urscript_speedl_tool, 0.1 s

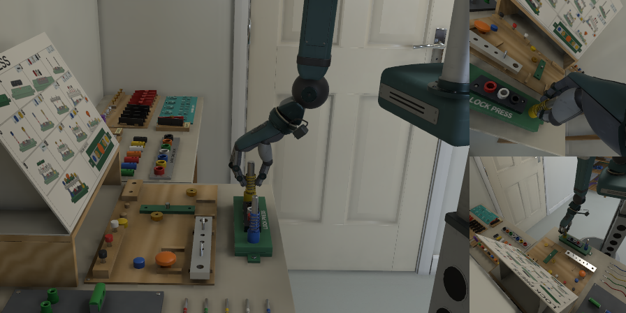R 49 487 1083, 0 100 0, -98 0 20, 16, tips 14 31 124, 24 62 125, 6 63 125. Base. Camera 558, 1 37 93, 100 -3 0

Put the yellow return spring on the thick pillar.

speedl(in_tool([0.000, 0.000, 0.000, 0.00, 0.00, 0.00]), a=5)
rq_move(251)
set_thumb([0.000, 0.000, 0.000])
set_index([0.000, 0.000, 0.000])
set_middle([0.000, 0.000, 0.000])
set_base([0.000, 0.000, 0.00])
